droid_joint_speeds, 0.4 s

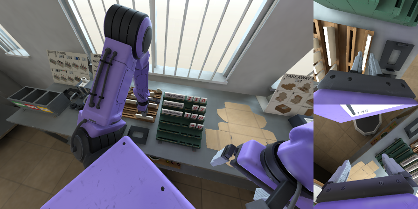R joints 128 40 96 131 95 114 -124, 258 -75 381, 0 0 -100, 0 100 0, 94. L joints 141 7 -25 128 42 -21 66, 349 393 86, 0 0 -100, -86 -51 0, 22. Torso joints 784. Base. Head 43 51. Camera 106 52 694, 46 43 -78, 68 -73 0

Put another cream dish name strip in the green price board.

[0.00, 0.00, 0.00, 0.00, 0.00, 0.00, 0.00, 0.00, -0.20, 0.17, 0.10, -0.09, -0.02, 0.22, -0.12, 0.77, 0.000, 0.000, 0.000, 0.000, 0.00, 0.00]
